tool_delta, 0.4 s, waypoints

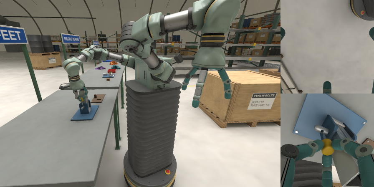R -417 366 836, -1 97 23, -6 -23 97, 17, tips 0 -16 146, 14 8 146, -15 8 146. L 206 158 399, 0 100 0, -42 0 91, 142, tips 0 82 147, 71 -41 147, -71 -41 147. Base. Camera 516, 0 37 93, 100 -1 0

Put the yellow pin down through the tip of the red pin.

R500500505505501499485t500509496i490494494m510494495 L500500500500500500500 B500500500
